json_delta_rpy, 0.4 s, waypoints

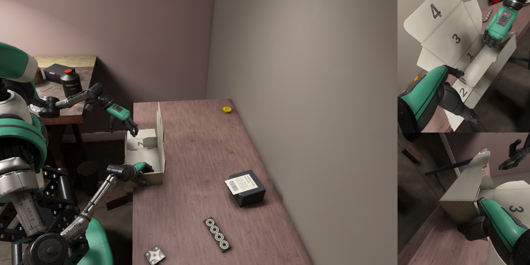R 433 -194 879, 51 -22 -83, 31 95 -6, 3, tips 16 37 124, 21 55 123, 5 56 123, -12 55 121, -28 58 109. L 420 70 966, 3 -9 -100, -74 67 -8, 96, tips 15 12 123, 23 -104 125, 7 -107 125, -10 -40 66, -21 -39 60. Base. Camera 202 -972 1805, 40 67 -63, 88 -48 6

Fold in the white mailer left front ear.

{"right": {"position": {"x": -1.0, "y": -1.7, "z": -12.5}, "rotation": {"roll": -0.4, "pitch": 1.4, "yaw": -0.1}, "grip": 0.00, "thumb": {"thumb_x": 4.6, "thumb_y": 37.5, "thumb_z": -21.3}, "index": {"index_x": -1.1, "index_y": -14.6, "index_z": -6.7}, "middle": {"middle_x": 0.1, "middle_y": -7.9, "middle_z": -3.4}, "ring": {"ring_x": 0.3, "ring_y": -3.2, "ring_z": -1.1}, "little": {"little_x": 0.8, "little_y": 0.3, "little_z": 0.0}}, "left": {"position": {"x": 15.0, "y": 28.8, "z": 6.8}, "rotation": {"roll": -1.0, "pitch": -3.1, "yaw": -16.6}, "thumb": {"thumb_x": 0.0, "thumb_y": 0.1, "thumb_z": 0.2}, "index": {"index_x": 0.2, "index_y": -1.9, "index_z": -0.2}, "middle": {"middle_x": -0.8, "middle_y": -0.5, "middle_z": -0.3}, "ring": {"ring_x": -0.1, "ring_y": -0.1, "ring_z": 0.1}, "little": {"little_x": 0.2, "little_y": -0.4, "little_z": -0.1}}, "base": {"forward": 0.1, "left": 0.0, "turn_left": 0.0}}
